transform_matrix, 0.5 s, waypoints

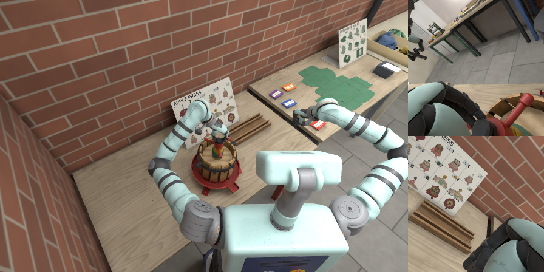R 530 -218 333, 0 0 -100, 95 30 0, 0, tips 18 37 68, 14 40 105, 5 37 63. L 474 135 289, 0 1 -100, 2 100 1, 22, tips 13 -22 105, 18 -56 105, 4 -56 105. Base. Camera -179 249 1092, 64 -4 -76, -3 -100 3
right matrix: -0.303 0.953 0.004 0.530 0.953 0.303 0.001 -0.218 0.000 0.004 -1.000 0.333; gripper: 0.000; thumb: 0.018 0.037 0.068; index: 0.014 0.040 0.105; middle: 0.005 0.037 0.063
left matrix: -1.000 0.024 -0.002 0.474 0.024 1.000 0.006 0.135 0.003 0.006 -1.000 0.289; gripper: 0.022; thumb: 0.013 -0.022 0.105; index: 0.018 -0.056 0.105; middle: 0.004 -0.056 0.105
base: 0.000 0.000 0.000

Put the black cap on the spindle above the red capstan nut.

right matrix: -0.316 0.949 0.003 0.531 0.949 0.316 0.001 -0.218 0.000 0.003 -1.000 0.333; thumb: 0.018 0.038 0.068; index: 0.014 0.041 0.105
left matrix: -1.000 0.024 -0.002 0.474 0.024 1.000 -0.003 0.135 0.002 -0.003 -1.000 0.288; gripper: 0.031; thumb: 0.013 -0.016 0.105; index: 0.018 -0.062 0.105; middle: 0.003 -0.062 0.105
